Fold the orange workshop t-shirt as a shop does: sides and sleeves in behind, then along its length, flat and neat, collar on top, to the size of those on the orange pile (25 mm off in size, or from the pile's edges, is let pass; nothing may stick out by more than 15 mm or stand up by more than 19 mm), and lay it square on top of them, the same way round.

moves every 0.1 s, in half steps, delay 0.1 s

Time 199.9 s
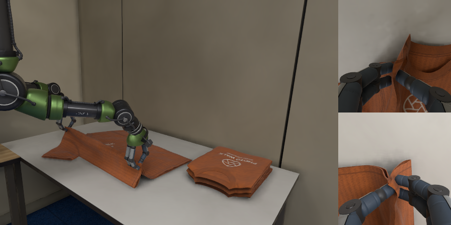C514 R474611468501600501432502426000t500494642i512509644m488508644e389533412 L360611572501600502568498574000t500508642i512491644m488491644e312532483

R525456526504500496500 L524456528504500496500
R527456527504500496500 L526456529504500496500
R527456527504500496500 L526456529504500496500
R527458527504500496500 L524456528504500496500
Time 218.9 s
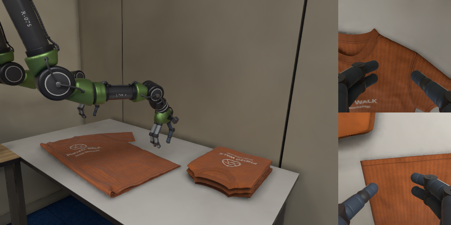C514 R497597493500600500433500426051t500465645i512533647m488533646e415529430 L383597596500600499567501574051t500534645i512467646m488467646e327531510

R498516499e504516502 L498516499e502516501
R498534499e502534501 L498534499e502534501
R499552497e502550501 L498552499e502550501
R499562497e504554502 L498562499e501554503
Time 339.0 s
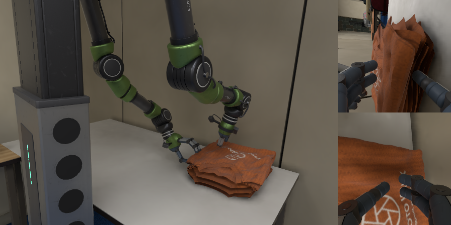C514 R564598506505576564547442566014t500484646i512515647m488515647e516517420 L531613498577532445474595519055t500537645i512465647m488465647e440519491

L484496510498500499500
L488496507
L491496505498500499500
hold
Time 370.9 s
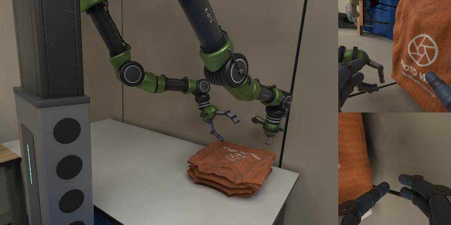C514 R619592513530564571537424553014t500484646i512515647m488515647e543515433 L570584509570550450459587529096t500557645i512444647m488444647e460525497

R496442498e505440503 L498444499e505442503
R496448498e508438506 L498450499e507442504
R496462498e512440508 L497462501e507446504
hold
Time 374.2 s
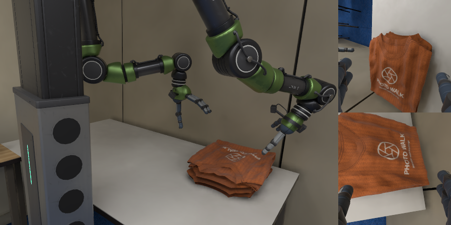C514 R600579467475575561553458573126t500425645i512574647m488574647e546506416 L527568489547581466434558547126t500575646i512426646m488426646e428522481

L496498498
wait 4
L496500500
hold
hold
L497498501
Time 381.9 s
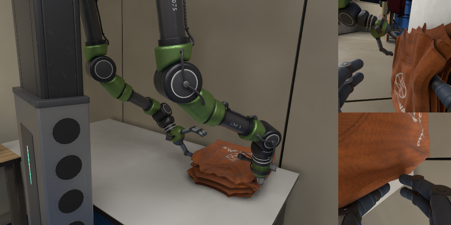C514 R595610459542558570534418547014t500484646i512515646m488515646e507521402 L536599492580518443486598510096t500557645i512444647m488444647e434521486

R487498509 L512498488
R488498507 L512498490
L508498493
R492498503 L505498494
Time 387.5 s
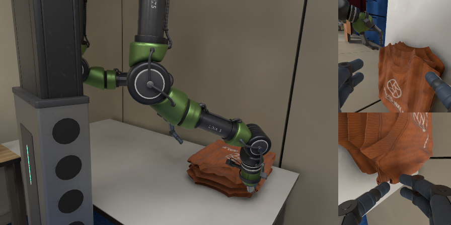C514 R581609442542558570534418547014t500484646i512515646m488515646e489522396 L522580481564562454450579536096t500557645i512444647m488444647e413521477

R507454495494494508500 L506474510510502512500
R512440495494492513500 L506466514513500515500
R516430499492488516500 L507462517513500518500
R518428504491486522500 L509462518513500518500
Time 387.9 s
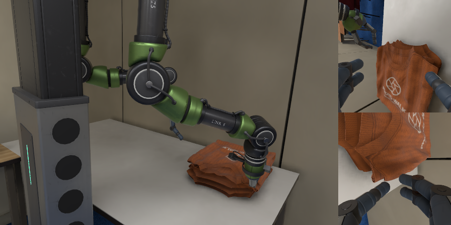C514 R582602441538561569536421550014t500484646i512515646m488515646e489522396 L523577483560568457445574539096t500557645i512444647m488444647e416522478

R520432510490484524500 L508468515512500517500
R522438518491482527500 L509474513509500513500
R524444523490482529500 L507478512507500512500
R530448530492482530500 L505482512506500510500
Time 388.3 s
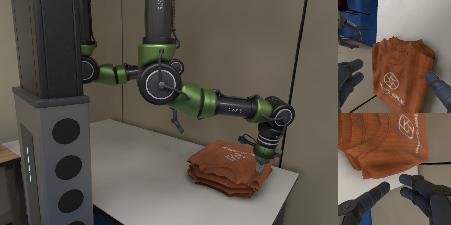C514 R585591443523569569541429557014t500484646i512515646m488515646e496522398 L525572486553576462438565544096t500557645i512444647m488444647e422522479

R531454536492484530500 L504484511507500508500
R534460539494484530500 L505486509505500507500
R537466543493484532500 L504488506504500504500
R537472547495484533500 L502492505503500504500
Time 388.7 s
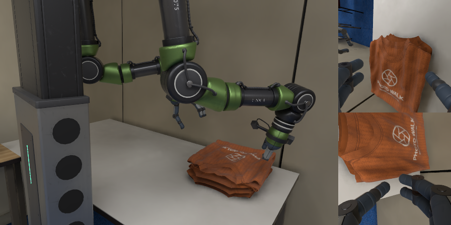C514 R590584448504575566546440565014t500484646i512515646m488515646e512521402 L526569488549580465435560546096t500557645i512444647m488444647e426522480

R538476550496486531500 L500494504503500504500
R534482548497486530500 L501494503
R530488544497488525500
R522492533497492521500
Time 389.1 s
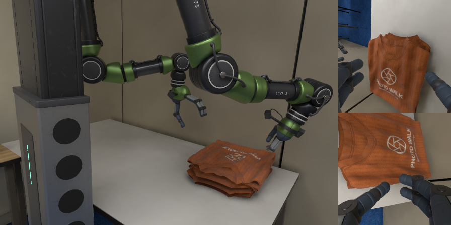C514 R596580456485575564551450570014t500484646i512515646m488515646e532515408 L526568489547582466433558547096t500557645i512444647m488444647e428522481

R513494524498494513500
R505496512499498506500 L496498500
hold
hold
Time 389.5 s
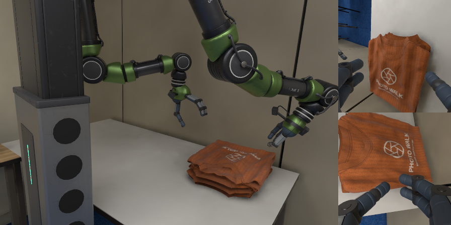C514 R599579461475574562552456573014t500484646i512515646m488515646e542509413 L527568489547582466433557547096t500557645i512444647m488444647e428522481

R497498501500500500500
R497498501
hold
L499500502
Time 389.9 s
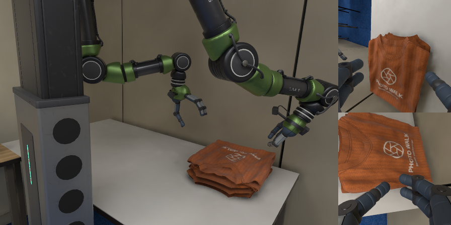C514 R599579461475574562552456573014t500484646i512515646m488515646e543508413 L526568489547582466433557547096t500557645i512444647m488444647e428522481

R499500497501500498500 L499504502
R500502496500502496500 L498508504497500496500
R501504494502504492500 L497514505495500493500
R503508490502506487500 L498522508492500489500
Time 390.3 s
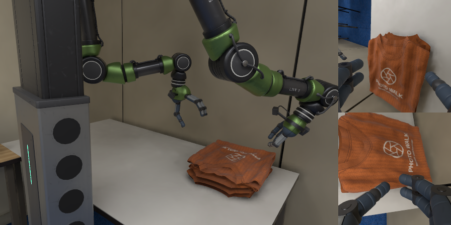C514 R600580461475574562552456573014t500484646i512515646m488515646e543509413 L527568489547582466434558547096t500557645i512444647m488444647e428522481

R504512488503506481500 L498532513489500486500
R506516487503508477500 L499538515488500483500
R506522487503510475500 L501544516487500480500
R506526487503512475500 L500546518486500478500
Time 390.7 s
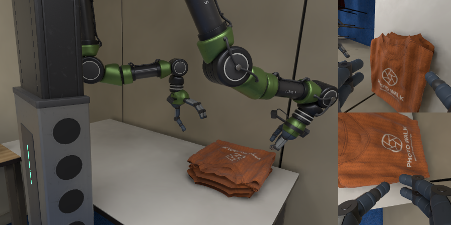C514 R601582459484575564550450571014t500484646i512515646m488515646e538511411 L527573491553576462438565544096t500557645i512444647m488444647e426522480

R504530487503512475500 L500546518486498478500
R502532487504512473500 L500546518486498478500
R501534489504514473500 L498546517486498479500
R499534493504514473500 L496544516484500479500
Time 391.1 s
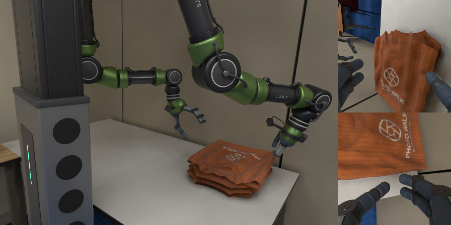C514 R602587457499575566547442566014t500484646i512515646m488515646e530515408 L528580493561566456447575538096t500557645i512444647m488444647e423522480

R496536494505516476500 L496542516484500479500
R494538495505516476500 L496538516485500477500
R491538496505516476500 L496536516486498478500
R490540493503516475500 L495534515486498478500
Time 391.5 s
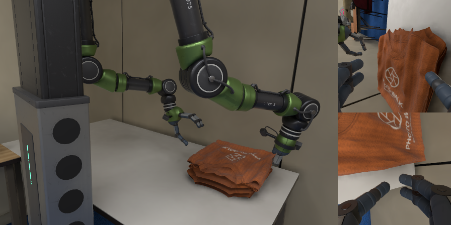C514 R603593456516572567544434561014t500484646i512515646m488515646e522518405 L528588496569553450457585530096t500557645i512444647m488444647e423522480

R488542492503516475500 L495534515486500479500
R487546491504516478500 L495536515486500479500
R487552491503516479500 L497538514487500480500
R485556490504514484500 L500538513490498484500
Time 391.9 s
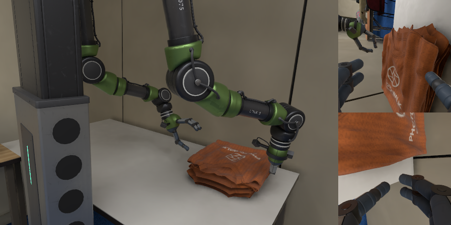C514 R602600455532567567539427555014t500484646i512515646m488515646e513520403 L528593498574540446468592523096t500557645i512444647m488444647e425522481

R486554493504510488500 L505536509494500490500
R484548496 L509528504496500494500
R486540502 L513522495
R487528503 L512514493
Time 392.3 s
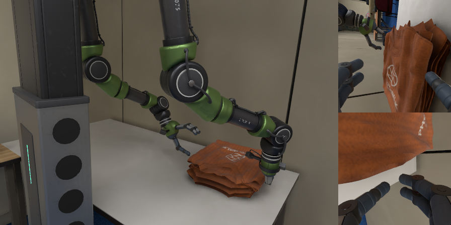C514 R600609454541563566537423551014t500484646i512515646m488515646e510521402 L529599500577531445475595518096t500557645i512444647m488444647e429522485

R489518504 L511510492
R490510502
R492504503 L504502497
R492502503
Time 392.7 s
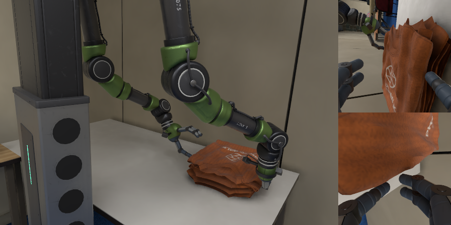C514 R598613455541563566537422551014t500484646i512515646m488515646e511521403 L531601499577531444475595518096t500557645i512444647m488444647e432521486

R488500505 L502500496
R488500507 L502498496
R484498510 L504498496
R484498510 L504498496
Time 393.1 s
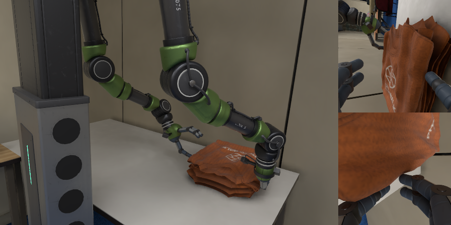C514 R597614455541563566537423551014t500484646i512515646m488515646e510521403 L532602499577531445475595518096t500557645i512444647m488444647e432521486

R481496511 L504498496
R484494510
R484490510 L502498496
R485488508
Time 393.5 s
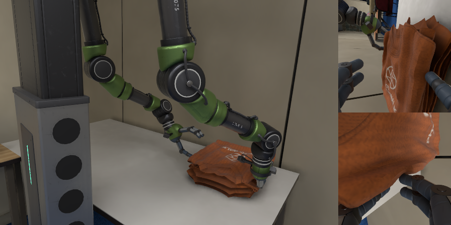C514 R595613457541563566537423551014t500484646i512515646m488515646e508521402 L533602498577531444475595518096t500557645i512444647m488444647e433521486

R488486507
R488486507 L499500497
R487488509
R484492510 L501500498
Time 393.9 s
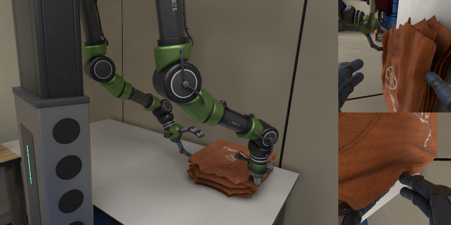C514 R593612459541563566537423551014t500484646i512515646m488515646e506521402 L533602498577531444475595518096t500557645i512444647m488444647e433521486

R481494511
R481494511
R481496511
R483496512 L498498499
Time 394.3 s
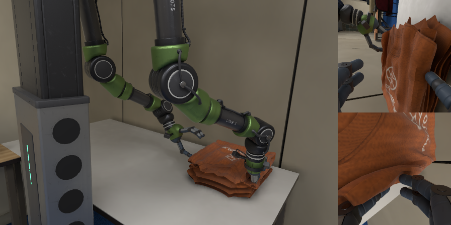C514 R590611460541563566537423551014t500484646i512515646m488515646e504522401 L533602498577531444475595518096t500557645i512444647m488444647e433521486

R484498510
R488498507
R489498504t500499499
R492498503
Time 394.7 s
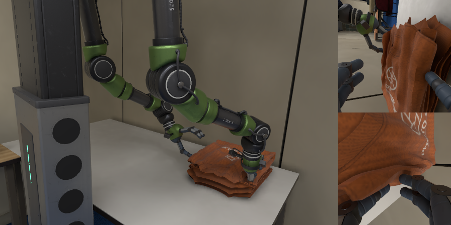C514 R588610462541563566537423551014t500484646i512515646m488515646e502522401 L533602498577531444475595518096t500557645i512444647m488444647e433521486

hold
Rt500499500
hold
Rt500503499i500497499m500497499
Rt500507498i500494498m500494498
Rt500509497i500493498m500493498
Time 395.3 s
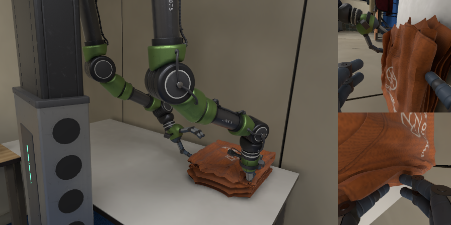C514 R587610463541563566537423551014t500484645i512515646m488515646e502522400 L533602498577531444475595518096t500557645i512444647m488444647e433521486

R499498497
R496498494t500502500
R495498487t500499501i500499500m500500501
R494498481t500497502i500501501m500501501
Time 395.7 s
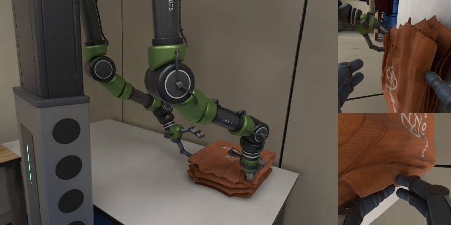C514 R587610462541563566537423551000t500492642i512509645m488509644e501522400 L533602498577531444475595518096t500557645i512444647m488444647e433521486

R493498479m500502501
R491498478t500497501
R490500475t500498501
R488500474i500501501m500501501
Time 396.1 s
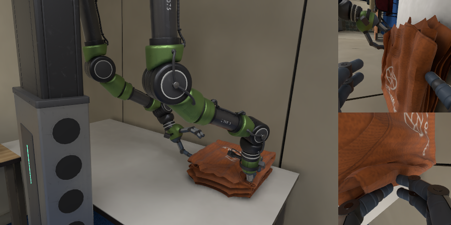C514 R586610459541563566537422551004t500489644i512510646m488510645e500522399 L533602498577531444475595518096t500557645i512444647m488444647e433521486

R489498477t500499501
R489498477
R489498477
R489498477
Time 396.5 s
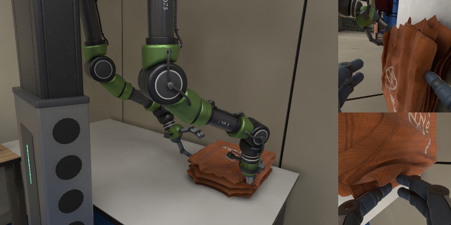C514 R584610455541563566537422551007t500487645i512511647m488511646e497522398 L533602498577531444475595518096t500557645i512444647m488444647e433521486

R489498477
R489496477
R489496477
R489496477
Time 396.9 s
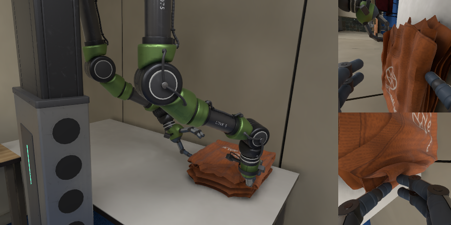C514 R583610451541563566537422551007t500487645i512511647m488511646e494522397 L533602498577531444475595518096t500557645i512444647m488444647e433521486

R489496477
R489496477
R486496478
R488496479
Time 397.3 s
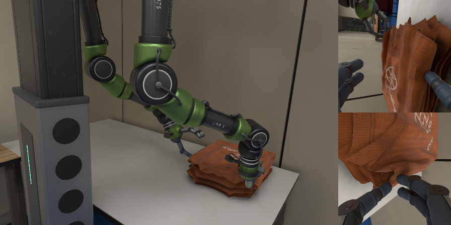C514 R581609448541563566537422551007t500487645i512511647m488511646e491522396 L533602498577531444475595518096t500557645i512444647m488444647e433521486

R491496482
R494496486t500496500i500504500m500504500
R495494488
R497486487500498500500
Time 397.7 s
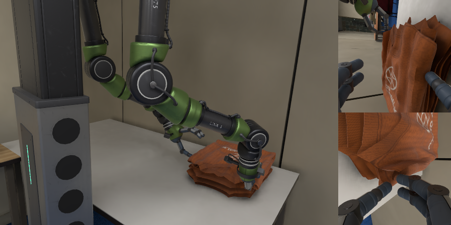C514 R580609445541563566537422551008t500487645i512512647m488512646e489522396 L533602498577531444475595518096t500557645i512444647m488444647e433521486

R499474484499496502500
R501460476500496504500
R504446473498492508500
R508434475498490513500
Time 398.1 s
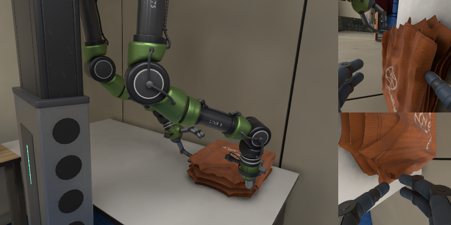C514 R580606442539564566537423552014t500483645i512515647m488515646e487521396 L533602498577531444475595518096t500557645i512444647m488444647e433521486

R512426486497486519500
R515426501495482524500
R524430519495480529500
R533438532494478530500
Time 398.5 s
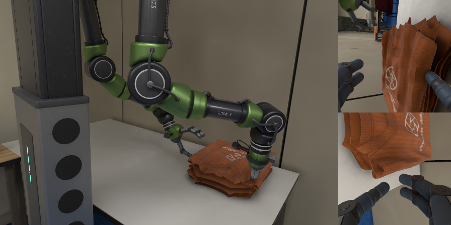C514 R581594439528568568540428556015t500483645i512515647m488515646e490522397 L533602498577531444475595518096t500557645i512444647m488444647e433521486

R541446543495480533500
R543454548495480533500
R544462555495482533500
R545468558494484530500
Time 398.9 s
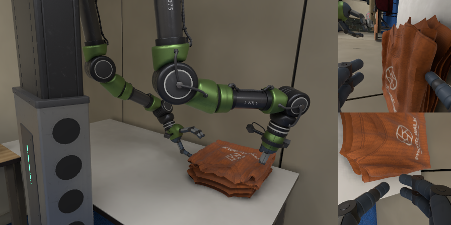C514 R587585446508574567546437563015t500483645i512515647m488515646e507521400 L533602498577531445475595518096t500557645i512444647m488444647e433521486

R544474560494484530500
R544478560494486530500
R541482558496488527500
R534486553497490525500
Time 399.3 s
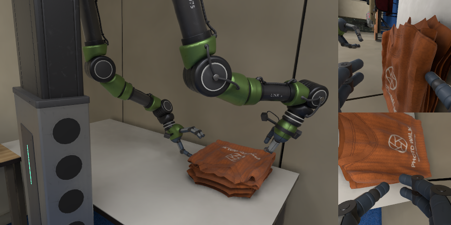C514 R594581455488575565550448570015t500483645i512515647m488515646e528516407 L533602498577531445475595518096t500557645i512444647m488444647e433521486

R524488541497492519500
R515490528498496513500
hold
hold
